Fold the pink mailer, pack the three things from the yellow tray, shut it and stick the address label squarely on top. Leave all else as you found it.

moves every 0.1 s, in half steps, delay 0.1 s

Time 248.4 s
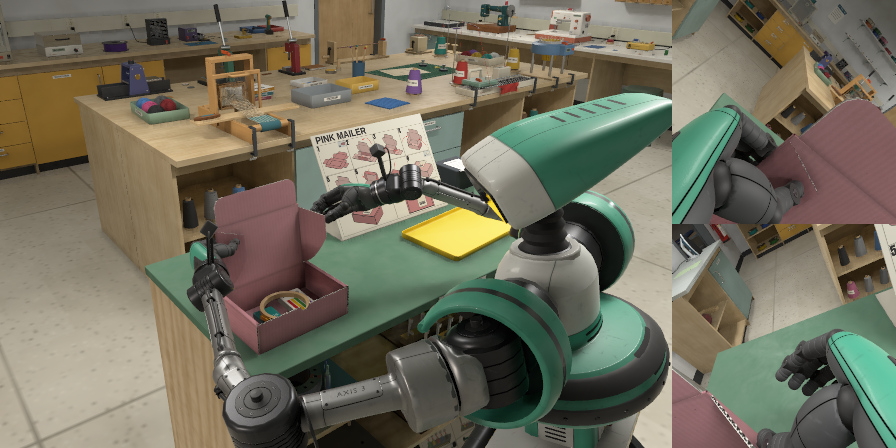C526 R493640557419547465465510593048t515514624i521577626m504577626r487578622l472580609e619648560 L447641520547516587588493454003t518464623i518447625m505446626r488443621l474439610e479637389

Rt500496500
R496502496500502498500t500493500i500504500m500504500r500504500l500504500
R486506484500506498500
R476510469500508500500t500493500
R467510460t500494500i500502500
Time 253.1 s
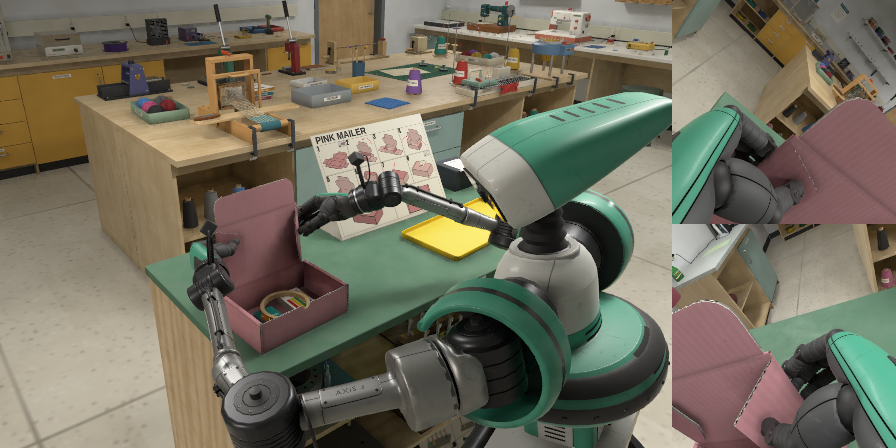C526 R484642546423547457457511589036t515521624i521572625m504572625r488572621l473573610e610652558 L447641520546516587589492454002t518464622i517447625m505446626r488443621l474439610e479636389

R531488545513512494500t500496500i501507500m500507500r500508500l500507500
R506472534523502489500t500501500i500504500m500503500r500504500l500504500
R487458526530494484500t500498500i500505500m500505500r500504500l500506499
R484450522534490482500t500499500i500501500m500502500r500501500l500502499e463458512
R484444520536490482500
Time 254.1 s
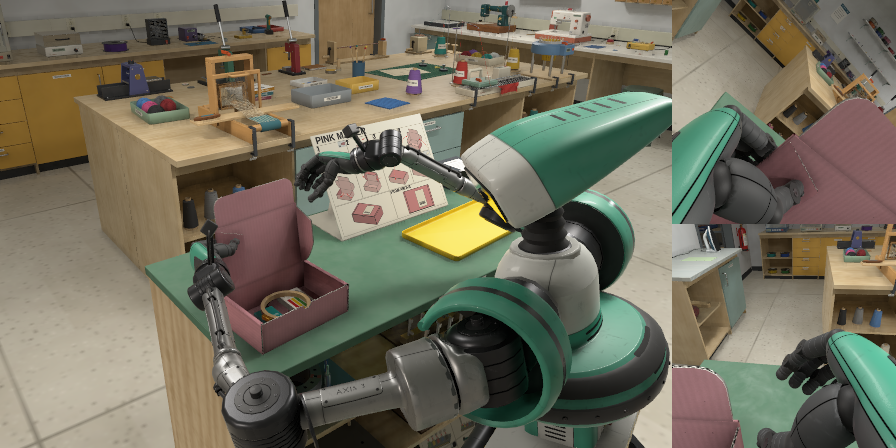C526 R483623561438577485452478585046t515516624i521577625m504578625r488578621l473579609e596634561 L447641520546516587589492454002t518464622i517446625m505446626r488443621l474440610e479636389

R447452508529494474500t500501500i500499500
R441462499529498474500t500506500i500496500m500497500r500497500l500498500
R432478484531502474500t500498500i500499500m500498500
R423490465531504472500t500502500i500498500m500499500l500499500e412440450
R417496445531504470500t500498500i499500500m500498500
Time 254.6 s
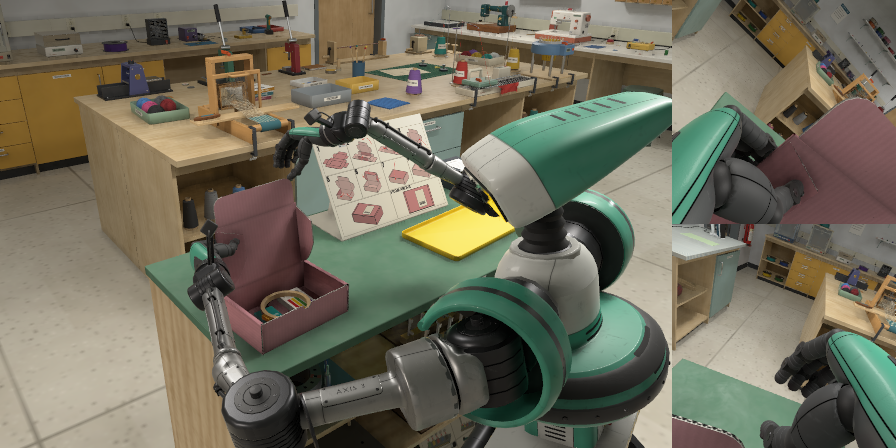C526 R471614562455589502443470577037t515523624i521573625m504575625r488575621l473577609e579623556 L447641520546516587589492454002t518464622i517446625m505446626r488443621l474440610e479636389

R416496433529504472500i499500500
R425498426525504477500i500501500
R443498428520504482500t500499500i501500500 Lt502473488l500503499
R473498439
R496498448504502498500
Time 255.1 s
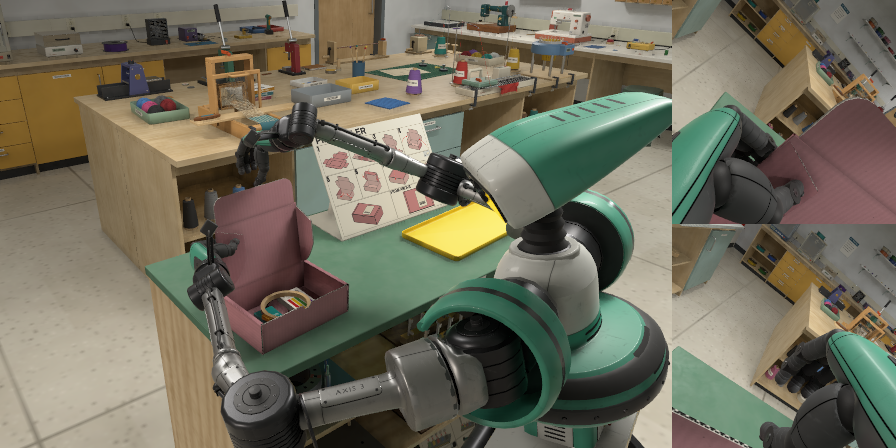C526 R454613546477594524438467571038t515521624i521574625m504573625r488574621l473577609e557610536 L447641520546516587589492454002t518464622i517446625m505446626r488443621l474440609e479636389

R509500459
R509502457
R509504459t501496501
R511508460t501494501
R518518466496500496500t502491501e505504507
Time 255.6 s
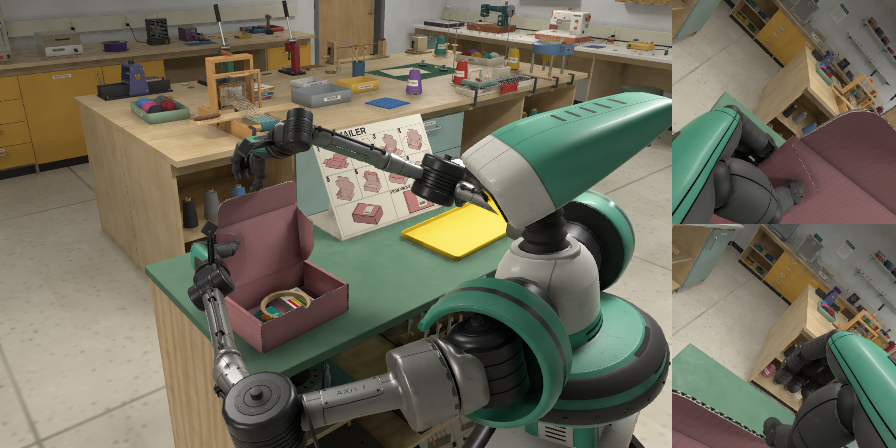C526 R455612535478594526438466571032t514526623i521573625m504573625r488574621l473577609e555610533 L448641520546516587589492454003t518464623i517447625m505446626r488443621l474439609e479636388

R523526473493500495500t502490501
R516522484t503489501
Rt502489501
Rt502489501
hold
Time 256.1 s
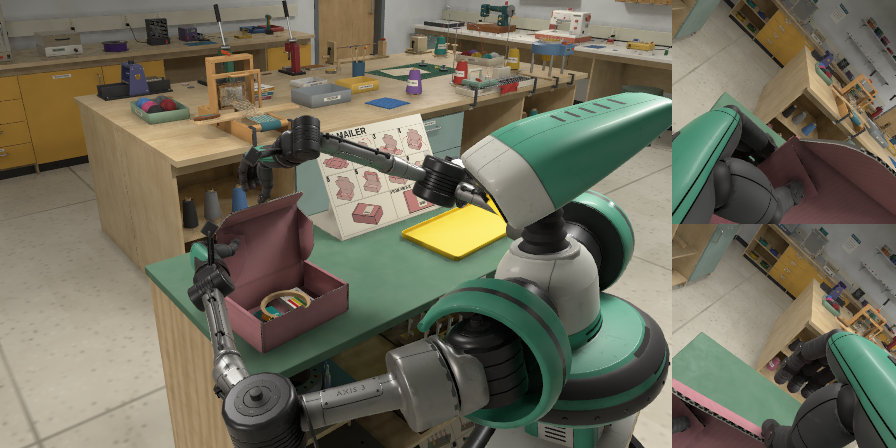C526 R459616530480595524438469572035t515523624i521573625m504573625r488574621l473577609e556611535 L448641520547516587589492454003t518464623i517447625m505446626r488443621l474439609e479636388

Rt502489501
Lt502472487l500502499
Rt502490501
hold
Rt501491501
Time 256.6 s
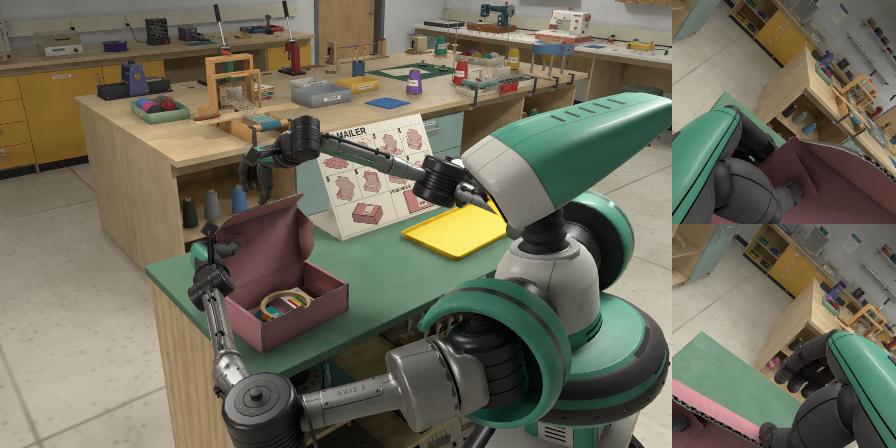C526 R459616530480595524438469572038t516520624i521573625m504573625r488574621l473577609e556611535 L448641520547516587589492454003t518464623i517447625m505446626r488443621l474439609e479636388

Ll500501500
hold
hold
Rt501493501
R500504500
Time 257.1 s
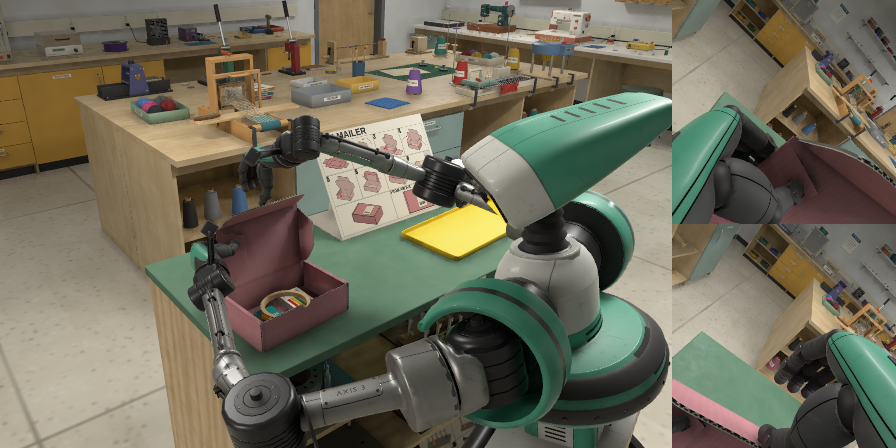C526 R459616530480595524438469572040t516518625i521573625m504573625r488574621l473577609e556611534 L448641520546516587589492454003t518464623i517447625m505446626r488443621l474438609e479636388

R508514497498498496500t500494500
R517526494493498495500t500494500
R520536496491498493500
R516540502489498489500
R511542509484498486500t496492500
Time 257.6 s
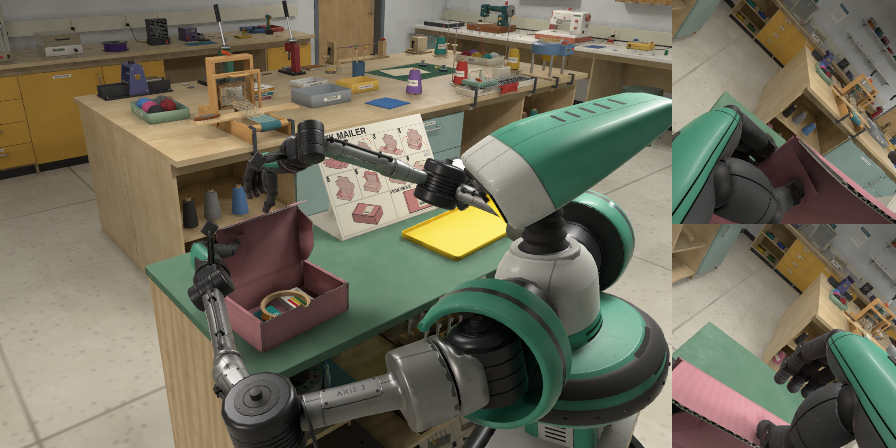C526 R463621528484597519435475572038t518521625i521573625m504573625r488574621l473577609e557614537 L448641520546516587589492454003t518464623i517447625m505446626r488443621l474438609e479636388

R506544515482500484500
R500542516480500480500t495493500
R496536515477500479500t495495500
R493530511473500477500t496497500
R493526511473502477500t497500500
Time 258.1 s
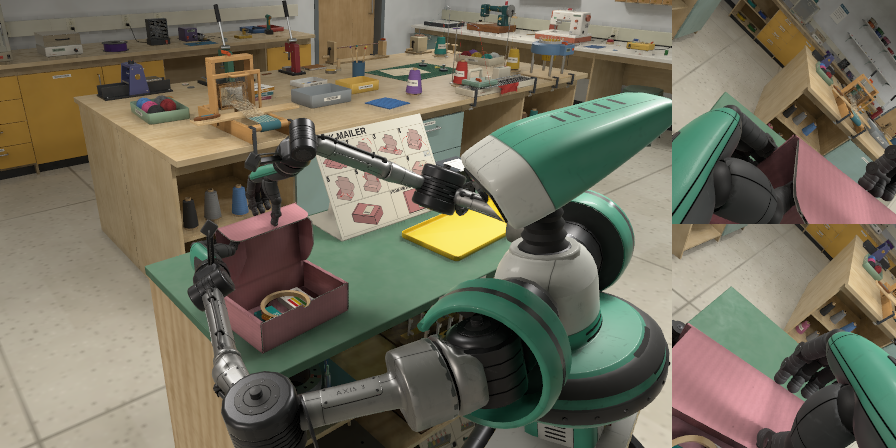C526 R464628530498600503433496574044t515514625i521574625m504573625r488574621l473577609e556616536 L447641520546516587589492454003t518464623i517447625m505446626r488443621l474438609e479636389

R495518507482500482500t500504500i499498500m500499500r500496500l500496500
R496510504491500493500t501511499i499495499m500497499r499500500l500499500
Rt501512498r500495500l500494500
Rt502513498i500494499m500496499r500498500
Rt501512498i500493499l500495500
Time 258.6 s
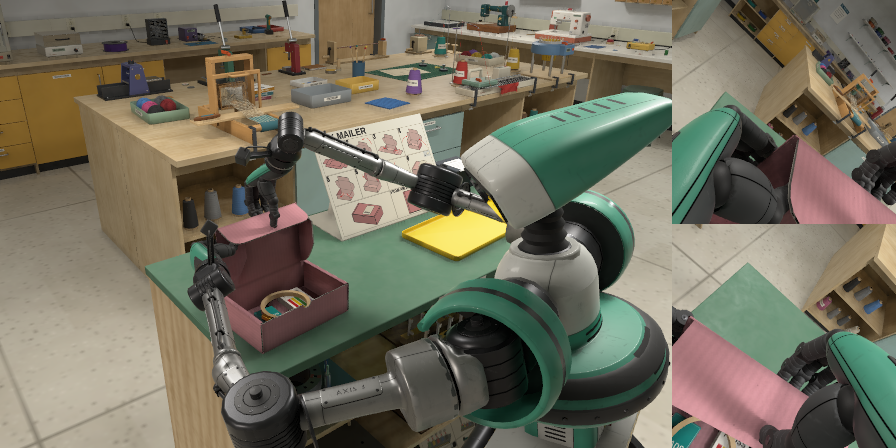C526 R464631530508599492434511574037t515521624i521572625m504573625r487572622l473571609e553615531 L447641520546516587589492454003t518464623i517447625m505446626r488443621l474438609e479636389

Rm500496500r500498499
Rt501505500i500495500l500498500
Rt501501500i500496500m500498500r500499500
Rt500499501i500497500 L498512504496500498500t502480492i502513494m500507496r500502499l499501500
Ri500498500 L498510504498510498500t500494498i501503499m500502499r500501500l500501500
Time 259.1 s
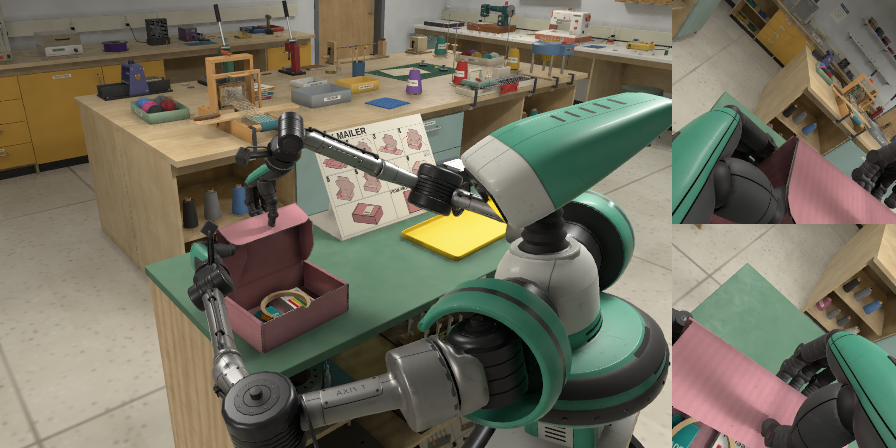C526 R464631530507599492434511574033t515524624i521571626m504572625r487572622l473568609e553615531 L448641520547516587588492454003t518464623i518447625m505446626r488443621l474438609e479636389

Rt500498501i500499500m500499500 L499508506498520498500t500501500i500499500m500499500r500499500l500499500
Rt500497500 L501504506500524498500t500501500i499499500m500499500r500498500l500498500
L503500506500522498500r500499500l500499500
Rt501500500i500502500m500502500r500503500l500508500 L504496504500518500500t499500500i499499500m500499500r500499500l500499500
Rt501500500i500503500 L504496502500516500500t500503500i499496500m500496500r500496500l500496500
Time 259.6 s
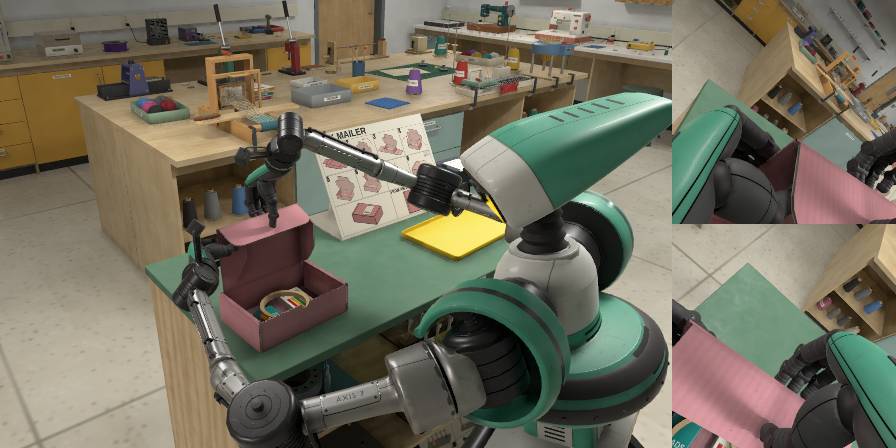C526 R463631530508599492434511574037t514519624i521571626m504571625r487572622l473570609e553615531 L448641520561516578579491440007t518467623i517445625m504444626r488442621l474437609e480643395

L502494498500514502500t498509501i500490500m500489499r500492500l499493500
L502496498t497510501i502490500l499495500
Rt501501500 L500498500498504500500t497509501i502493500m500494499l499498500
Lt497506501i503497500
Rt501502500
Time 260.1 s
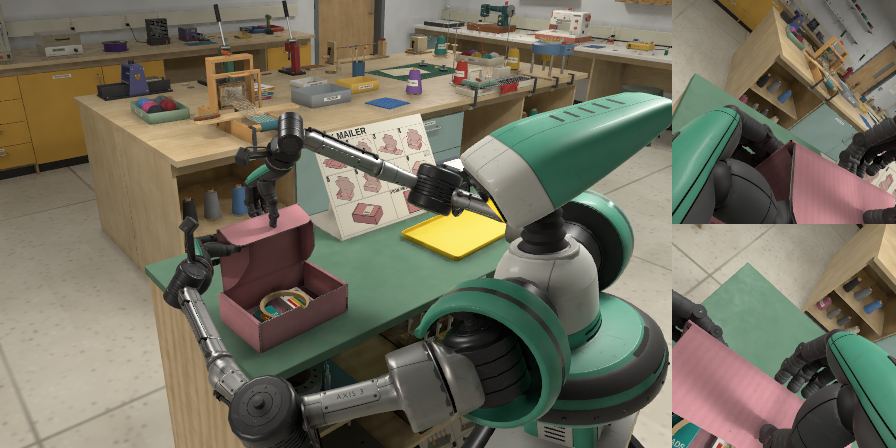C526 R464631530508599492434511574039t515519624i521573626m504573625r487574622l473576609e553615531 L449640520566517573575491434030t515479624i519434625m504434625r488434621l473431609e480644397

R500500500500500500500 L500500500t498501500i502500500l499500500
Lt499498500
Lt500497500
Rt501502500 Lt500496500
Lt501496500
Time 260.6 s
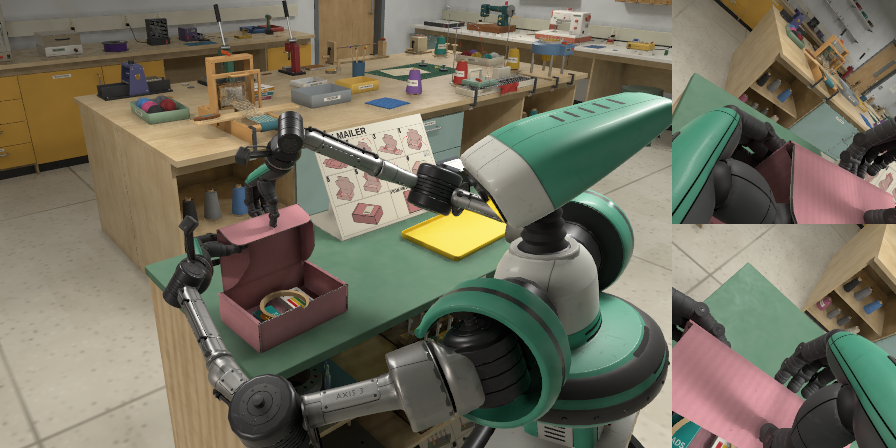C526 R464631530508599492433511574038t515520624i521573626m504573625r487574622l473576609e553614531 L449640519566517573575491434030t514479625i521434625m504434625r488434621l472431609e480644397

Lt501496499
Lt501496499
Lt501496499
Lt501505500i500492500m500492500r500492500l500493500
L498500502t501511500i500488500m500488500r500489500l500489500
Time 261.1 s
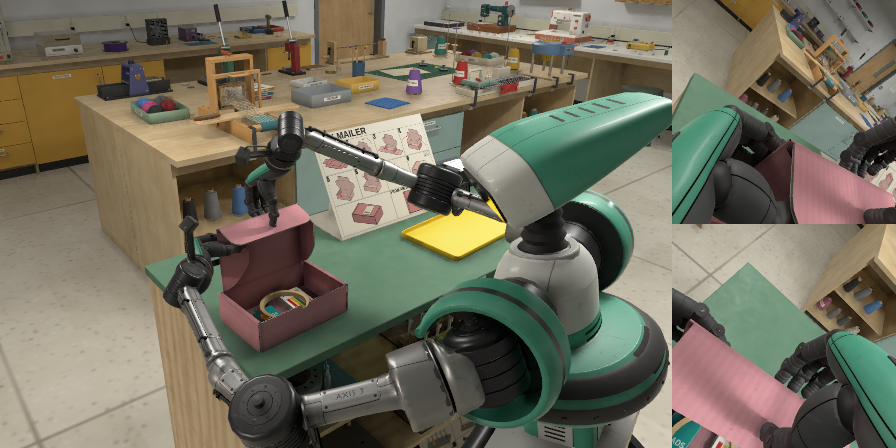C526 R464631530508599492433511574038t515521624i521573626m504573625r487574622l473576609e553614531 L449640519566517573575491434028t514477624i521434625m504434625r488433621l472431609e480644397

Rt502501501 L498500502500502500500t501508500i500493500m500493500r500493500l500493500
L498500502t501506500
L498500502498502498500t500493500i500502500r500506500l500506500
Rt502502500 Lt501487499i500504500m500502500
L498500502
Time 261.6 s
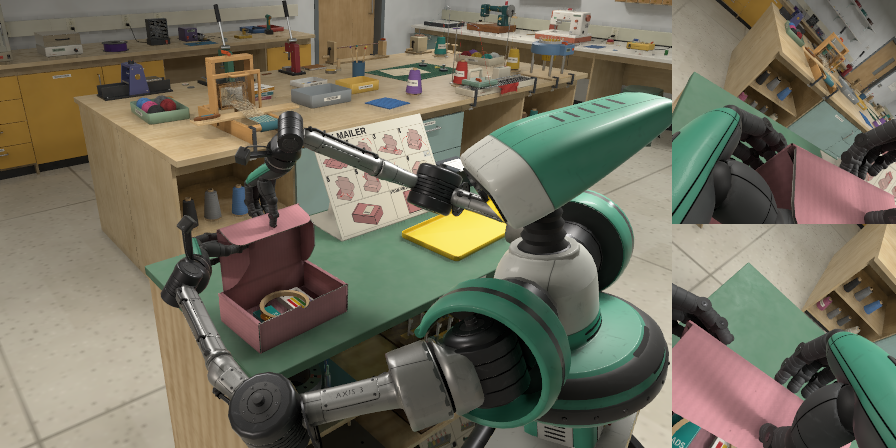C526 R464631530508599492433511574038t515520625i521573626m504573625r487574622l473576609e553614531 L448640520567517572574490433041t515482624i521427625m504426625r488429621l472427610e479643398

L498502502500502500500
Rt502501499 L498500500t500494500i500502500m500502500r500502500l500502500
L498500496498500500500t500495500i500502500r500502500l500502500
L497502490496496502500t500497500r500501500
Rt502500500 L496502484496494502500t500501500i500498500m500499500r500497500l500498500
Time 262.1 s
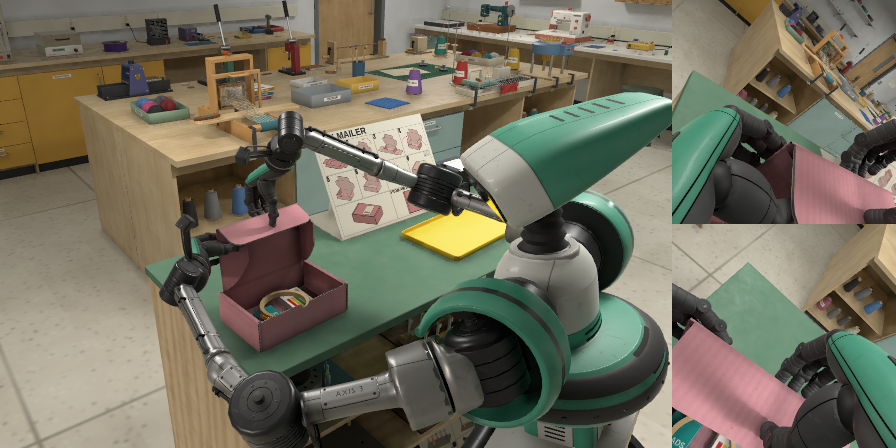C526 R464631530508599492433511574037t515521624i521573626m504573625r487574622l473576609e553614531 L448640519567518572574489433029t516474624i521431625m504428625r488432621l473430610e479643398

L494504481495490505500t499507500i500494500m500496500r500493500l500493500
Rt501499500 L489506475493486505500t499510500i500492500m500494500r500491500l500491500
L482506470491484507500t500507500i500496500m500497500r500495500l500494500
L473508463489480509500t500509500i500495500m500495500r500494500l500494500
L467510456483480512500t500505500
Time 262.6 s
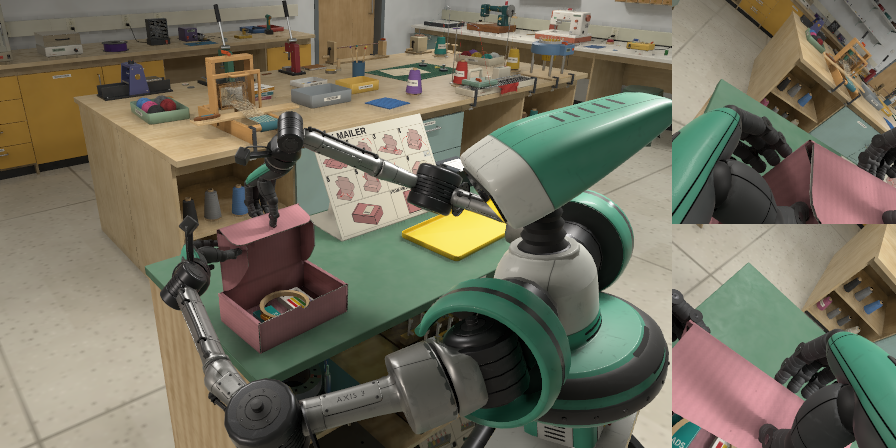C526 R464631530508599492433511574039t515519624i521573626m504573625r487574622l473576609e553614531 L444642513557526578582490444046t515484624i521423625m504423625r488423621l473420610e479639388

Rt501502500 L466516450477484513500t500504500i500495500m500496500r500495500l500496500
L480518446476492515500i500498500r500498500
Rt501503501 L504522447474504517500
L522524451472514519500t500499500e506476467
L529524458472522519500t500499500e505478475
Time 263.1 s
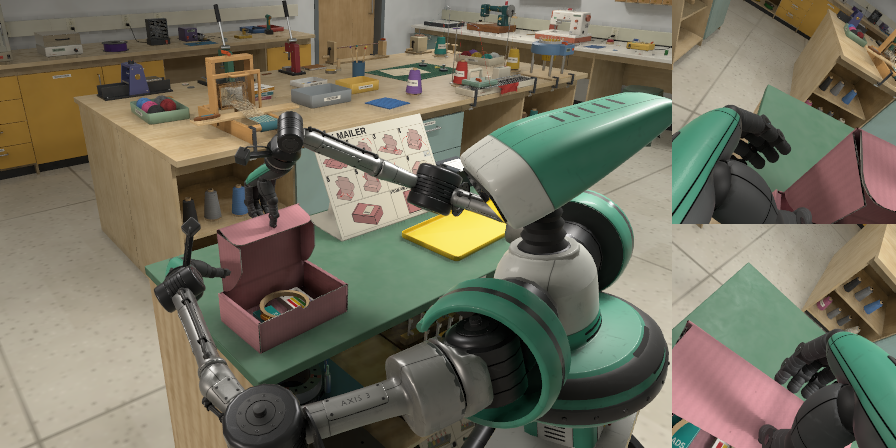C526 R464631530508599492433511574040t515519625i521573626m504573625r487574622l473576609e553614531 L441647501548547574586490450053t515488624i521419625m504419625r488419621l473416610e480634380

Rt501504500 L532526468472524519500
L534530482474524521500
Rt501503499 L534532494475522523500
Rt501503499 L537534504477522527500
L537536510479520527500
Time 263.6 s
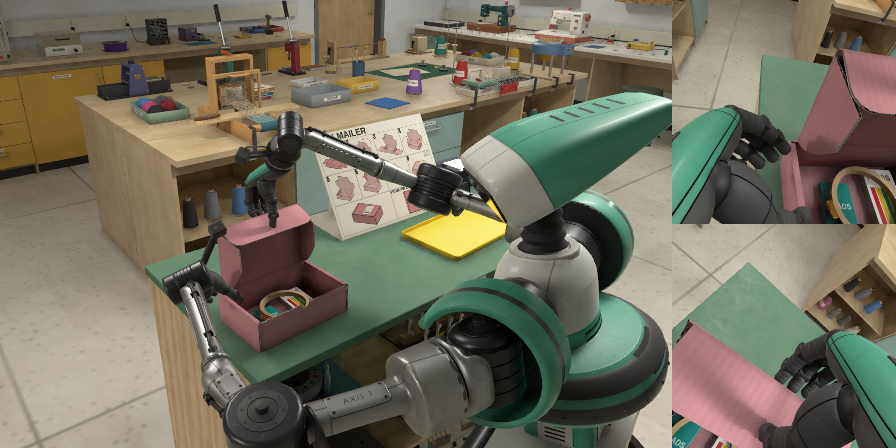C526 R464631530508599492433511574038t515520625i521573626m504573625r487574622l473576609e553614531 L449655494549570551577492436052t515487624i521419625m504419625r488419621l473416610e481630377

L535538510483516524500
L525536507490510517500
L512534503495504509500
L502530502
Rt500502500 L500526500
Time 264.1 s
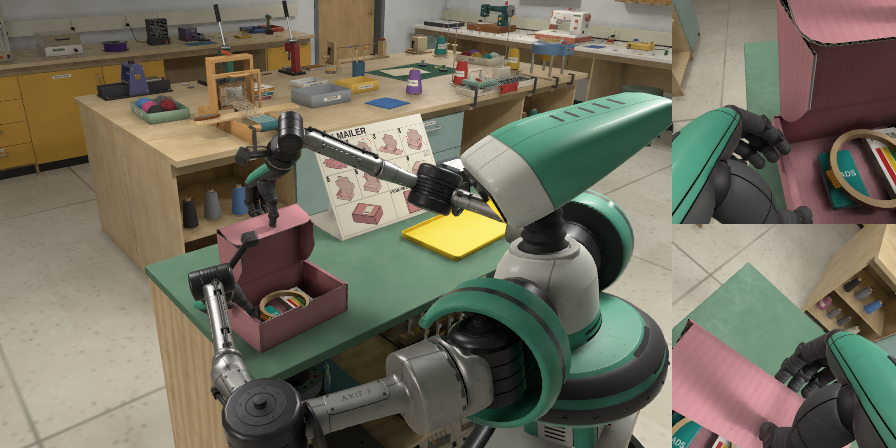C526 R464631530508599492433511574037t515521624i521573626m504573625r487574622l473576609e553614531 L455664495542582539571497430052t517487624i521419625m504419625r488419621l473416610e480630379

L502528502
L502528504t496500500
L502528504t495500500
Lt493500500
Rt500501500 Lt492499501
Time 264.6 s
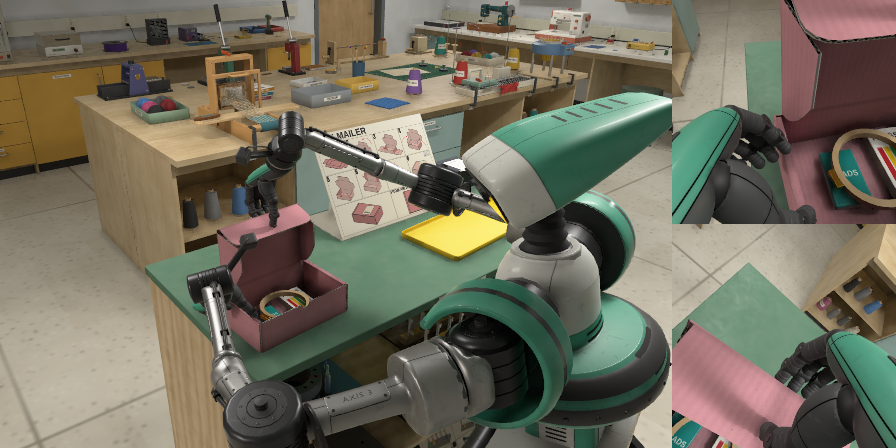C526 R464631530508599492433511574037t515521624i521573626m504573625r487574622l473576609e553614531 L454664495542582540571497430053t519487624i522419625m504419625r488419621l473416610e480631379

R498504502
R505510493e507502511 Lt491499501
R514516482502502502500t500501499e515502522 Lt490499500
R521522473504504504500e519502528 Lt489499500
R525526469504502504500e522504530 Lt489499500i499501501
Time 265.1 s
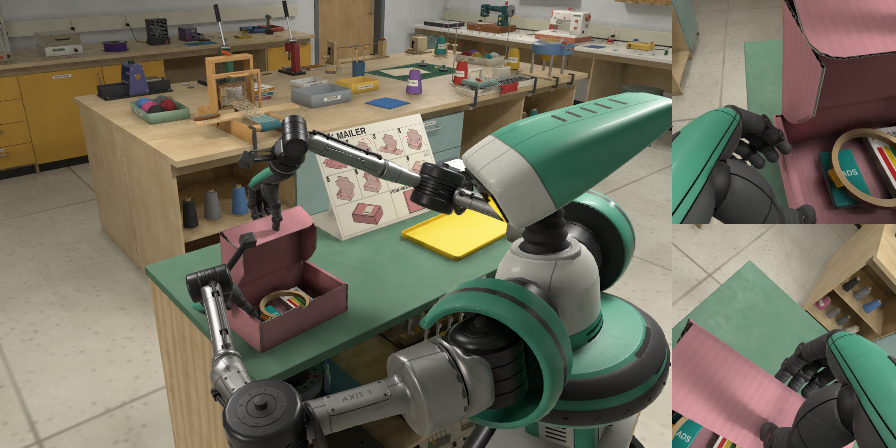C526 R466632527507600493434510575037t515521624i521573626m504573625r487574622l473576609e554615533 L454664495543582539571497429053t519487625i521419625m504419625r488419621l473416610e480631379

R526530467507500505500t501500500e524502529 Lt488499499
R526536467509500507500e526502529 Lt488499499
R526542467511500509500t502499501e521508526 Lt487499499i499500500
R526546469513500511500e519518524
R525550469516500514500e516524520 Lt487499499
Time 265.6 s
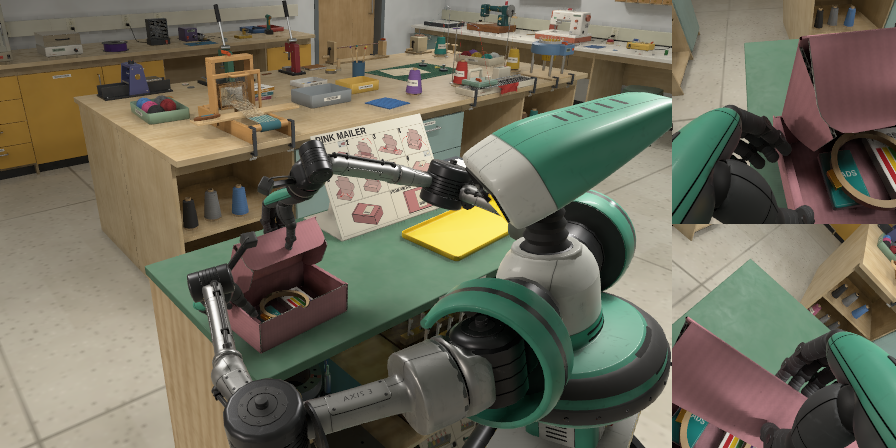C526 R474639518500600501434499575039t515520624i521574626m504573625r487574622l473576609e560615540 L455664495543581539571497430052t517487625i521420626m504419625r488419621l473416610e480631379

R521544473516500514500m501500500
R512532484511500509500 Lt486500499
Rt501504500 Li500500499
Rt501505500
Li500501499
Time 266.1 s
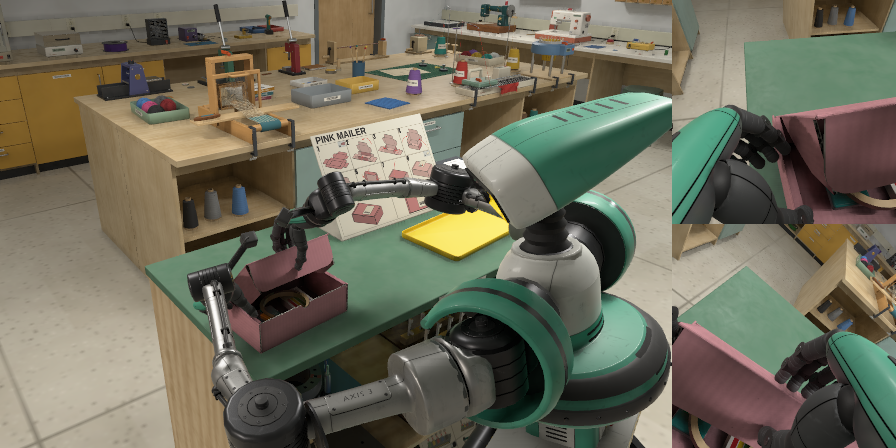C526 R477645514491599510435487575042t515517625i521574626m505574625r487574622l473576609e563619544 L455664495543581539571496430052t517486625i520420625m504419625r488419621l473416610e480631379

Rt501506500i500499499 Lt485500498
R496508502t501507500m499500500 Li501500500
R500520500504500504500
R505536493509500509500t501507499 Lt484500499i500499501
R507546491513500511500t501508499i500498500m500499500
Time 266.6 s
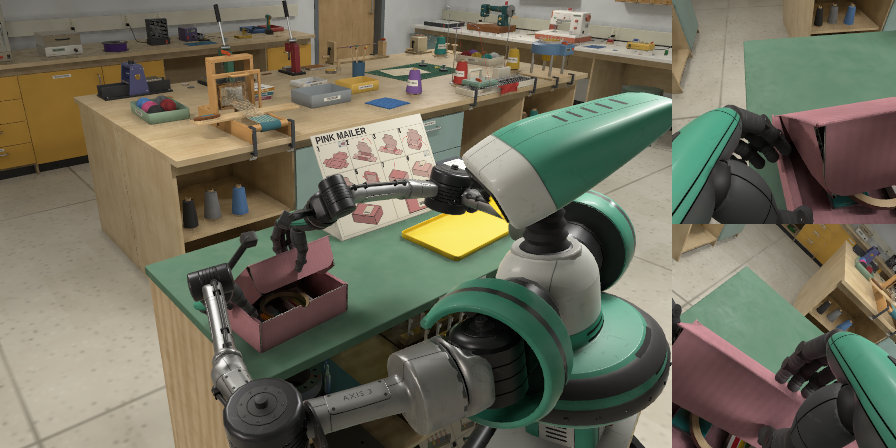C526 R478647513490599512435484574042t515517625i521574625m504574625r487574622l473576609e563620544 L455664495543581539571496430052t517487624i521420625m504419625r488419621l473416610e480631379

R507546493513500511500
R505544495513500509500t501510499 Lt484501499
R504542496511500509500t501512498
R500532498i500499501m500497500 Lt483501499
R498520502t501513498
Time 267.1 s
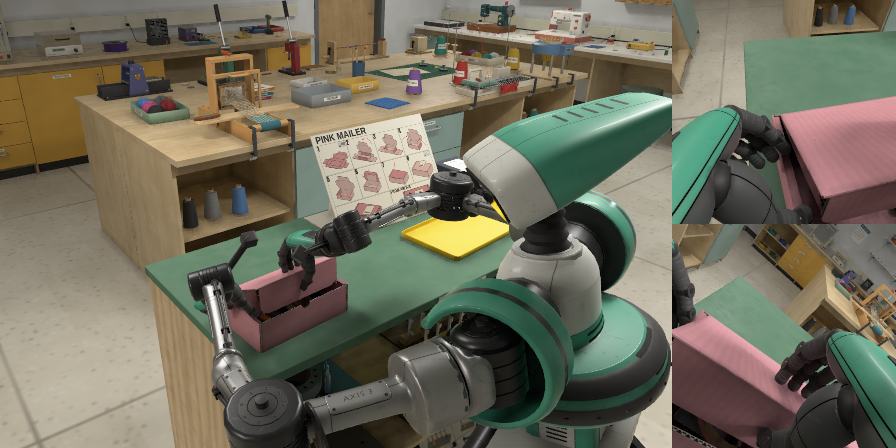C526 R481655510480595523437469571043t515516625i521573625m504575625r487574622l473576609e564624545 L455664495543581539571496430052t516486624i521419626m504419625r488419621l473416610e480631379

R495512507t501514498 Lt483501498
Rm500496500
Rt500514498 Lt483502498
Rt500513498i500501500m501497500r500501500l499501500
R493510509496502496500t500510498i500504500m501500500r500504500l499504500 Lt483502498
R491510509493502493500t500513498i500502500m501497500r500501500l500501500
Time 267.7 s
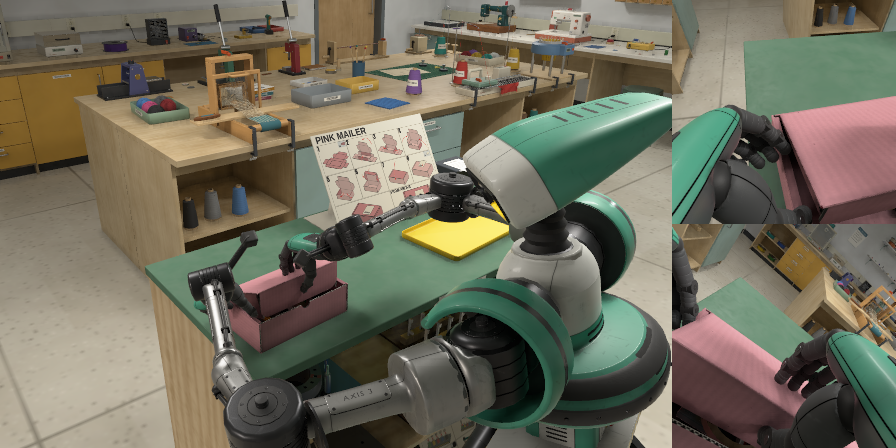C526 R481655510480595523437469571042t516517625i521574626m504576625r487575622l473577609e564625545 L455664495543581539571496430052t516486624i521419626m504419625r488419621l473416610e480631379

R489514511488500487500t500507498i500507500m500503500r500506500l500505500 L496528498
R489516511484500484500t500510498i500503500m500499501r500501500l500500501 L494522497
R489520511480500482500t499504499i500508500m500506501r500505500l500506500 L487512491t482502498
R491520509478502482500t499507499i500500499m500502501r500500499l500501500e500504500 L480498484502500500500
R496522504476502481500t499503499i500503500m500508501r500505500l500505500e500504500 L468480472504500498500t483503498
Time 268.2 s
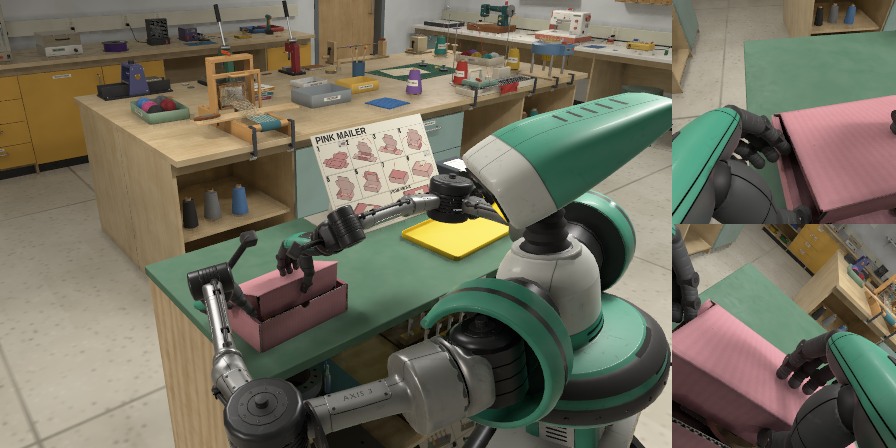C526 R480657511489599513435483574051t515514624i521582626m504579625r487580622l472582609e563625544 L454664494543582538571496430053t512487624i521419626m504419625r488419621l473416610e480631379

R505522491475500479500t500505499i500499500m500502501r500501500l500501500 L464456464509502495500t503501501
R516516482478500482500t500501499i500501500m500501500r500503500l500502500 L472458469t514499502
R523510473484500486500m500498500r501500500 L488478483t515498502
R525506471491500493500t500495501m500497500r500501500 L500494498502500500500
R526510469t500495501m500496500
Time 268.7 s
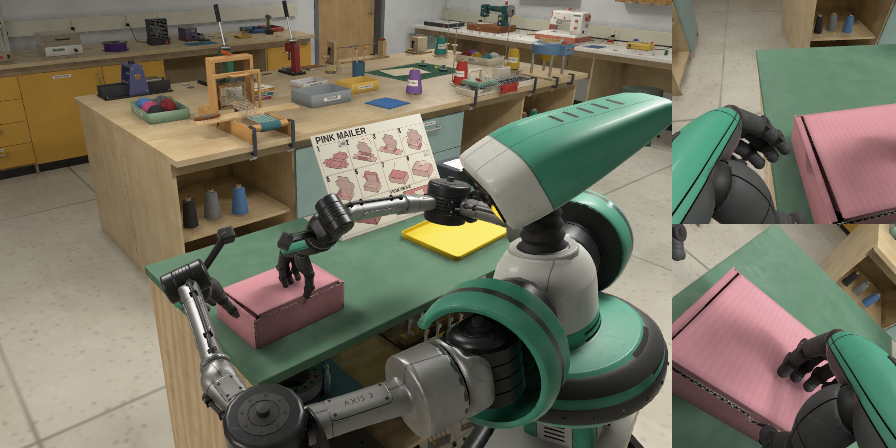C526 R482661508502600498435503576052t515517623i521582625m504586626r487583621l473585609e563627544 L448657488545579541570497429053t511488624i521419626m504419625r488419621l473416610e481630375

R521512475500500502500l500499500
R516514482502500502500t500497500l500500499
R509514491i500501500r500501500l500501500
R505514495
R502512498
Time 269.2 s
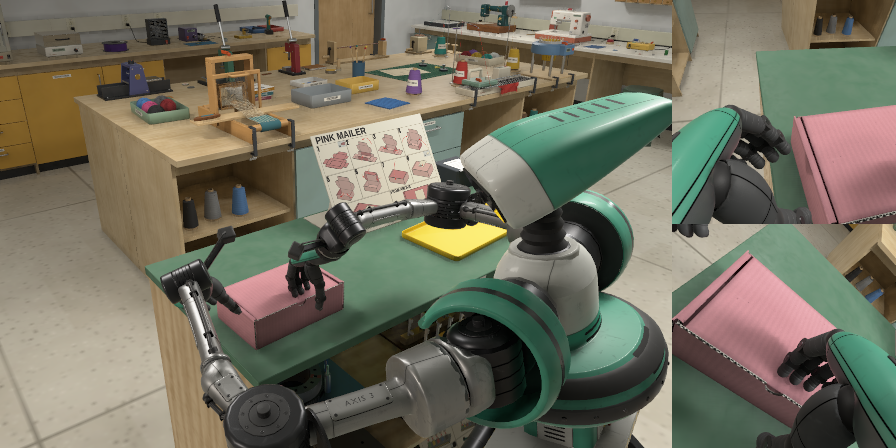C526 R487663503502600498435503576056t514511624i521583625m504583625r487583622l472586609e563629544 L448657488545579542571497429053t515487625i521419626m504419625r488419621l473416610e482630375

hold
Rm499499500
L498502500
hold
R500498502502500500500 L495490495
R495460509511502507500e498464500 L489454479
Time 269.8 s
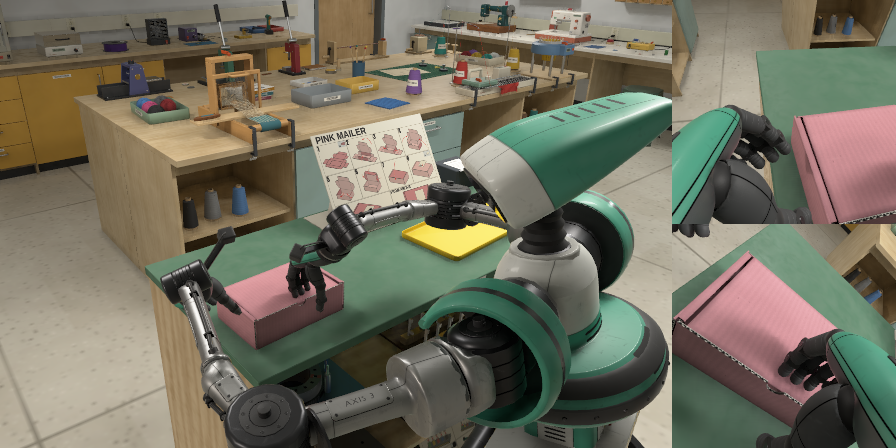C526 R487663503501600499434502576057t514511624i521583625m503583625r487584622l473586609e563629544 L448657488545579542571497429053t515487625i521419626m504419625r488419621l473416610e482630375

R496416515520502516500t501501500i500499500r500498500l500498500e502418504 L484426468
R518390516525502521500t501505500i500497500m501499500e517384510 L492432467i500501500m500501501l500501500
R542400517525502521500t500501500i500499500r500499500l500499500e538382518 L501464474498502500500m500500501r500501500l500502500
R555432524522500519500t500502500i500498500r500498500l500498500e553400522 L506482481498504502500t501495500i500503500m500501500
R556464532522500518500t500507500i500496500m500497500r500497500l500497500e557428523 L504486485499508506500t500498500m500503500r500503500
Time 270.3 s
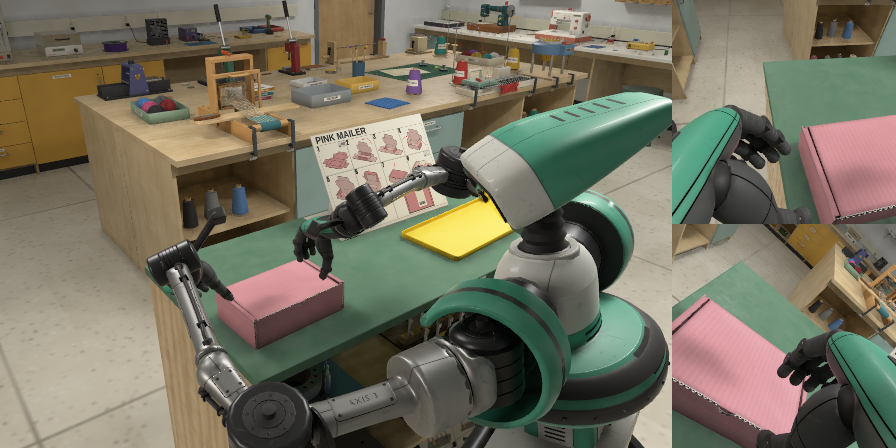C526 R491643507486598516437479575053t515514624i521581625m504582625r487582622l473584609e567610546 L447645481545579541570497429052t515487625i521420626m504419626r488419621l473418610e482626372

R555490540520500516500t500502500i500497500l500498500e556462528 L505490487499510508500t500495499i500503499m500503499r500502500l500501500
R552496544520500516500t500504500m500499500r500497500l500498500 L505486487497512510500t500500499i500501500m500501500r500501500
R551502552520500516500t500499500m500499500r500499500l500501500 L507490487495514513500t500498500i500502500m500501500r500502500l500503500
R547502561520500516500i500499500r500498500l500497500 L509490489496516515500t501492499i500505500m500502500r500505500l500505500
R545504571520500516500t500505500i500496500m500498500 L509492491496518517500t500498500i500503500m500503500r500503500l500501500
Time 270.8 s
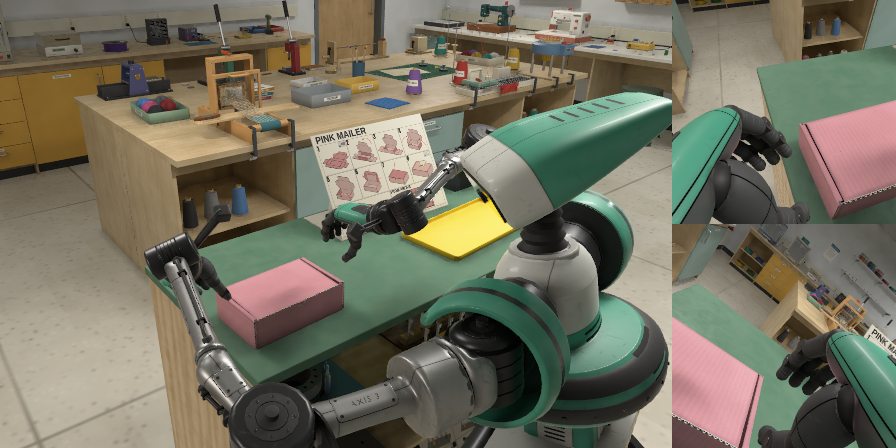C526 R504641519472590533442457569047t515517624i521579625m504580625r487579622l473582609e581601553 L448642478542584535563501422045t515483624i521423625m504422625r488422621l473420610e483625371

R545506577518500514500t500501500i500497500m500497500r500497500l500498500e585514534 L509492493496522519500t500496500i500505500m500505500r500505500l500503500
R544508585518500514500t500504500m500499500r500498500l500498500e597518533 L509494493494524521500m500505500r500505500l500503500
R543506594518500514500t500499500r500499500l500501500e606524528 L511494495492526521500t500497500i500505500m500505500l500507499
R540508602516500512500t499500500m500499500r500499500l500498500e615530521 L512496497493526523500t500497500i500505500m500505500r500505500l500503500
R539508608516500512500t500505500i500497500m500498500r500498500l500498500 L512494499495526523500t500497500i500505500m500505500r500505500l500504500
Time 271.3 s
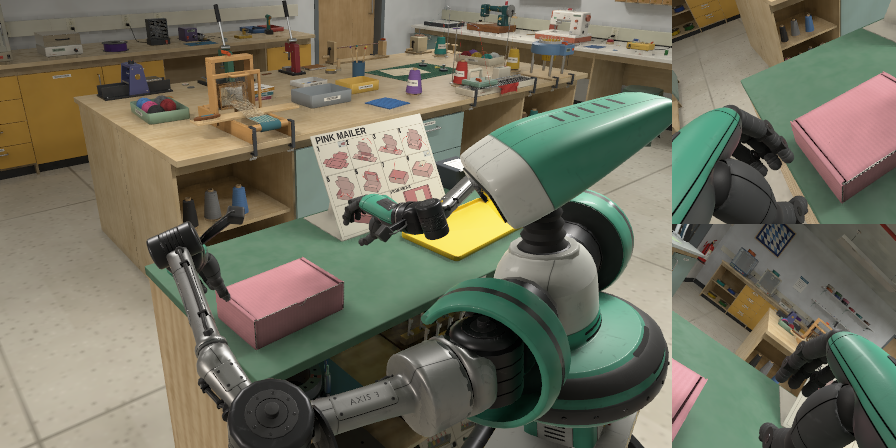C526 R515642543460578547449438560042t515519624i521576625m504578625r487576622l473579609e610606563 L450641476531592522543507410031t515476624i521431625m504430625r488430621l473428609e482624372

R537512610513500511500t500501500i500498500m500497500 L514496498495526523500t500497500i500505500m500505500r500505500l499505500
R536512613513500511500t500503500m500499500r500498500l500498500 L514496500493528523500t500494500i500505500m500505500r500505500l500508500e498490504
R532512613511500511500t500498500m500498500r500499500 L516498500493528525500t500497500i500505500m500505500r500505500l500505500
R530512615509500509500t500499500i500499500m500497500r500499500 L516498502493526523500t500494500i500506500m500505500r500505500l500505500
R528514616509500507500t500503500i500498500m500499500 L516498502495526523500i500505500m500505500r500505500l500505500
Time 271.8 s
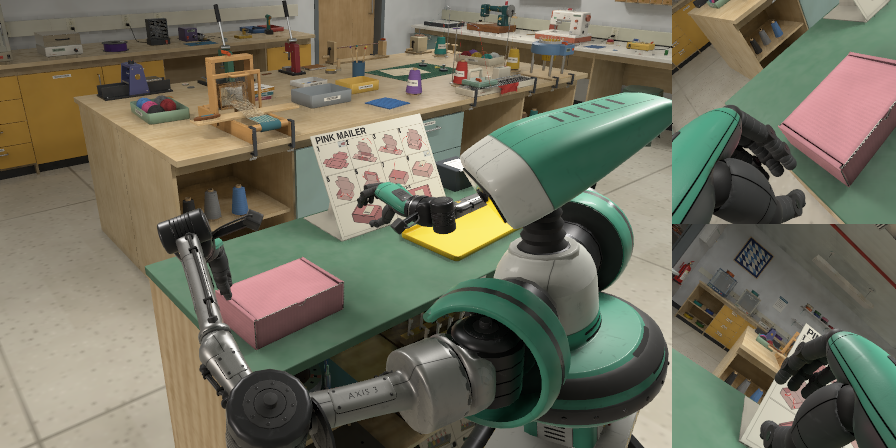C526 R522644572453569555455428553037t515521624i521573625m504574625r487574622l473576609e637618561 L453640475516598511520508402018t516471624i521439626m504438625r488438622l473435609e482622374

R526514616509500507500t500499500i500500501 L514498502495526523500i500506500m500505500r500505500l500505500
R524514616507500507500t500499500i500500501m500499500 L514500502495526523500t499496500i500506500m500505500r500505500l500506500
R522514616507500507500t500499500i501500500l499499500 L514500502494522521500t499496500i500506500m500505500r500505500l500505500
R522516616505500505500i500499499 L510500501495514513500t500496500i500506500m500505500r500505500l500506500
R518514603504500504500l500499500 Lt500496500m500505499r500505500l500505500
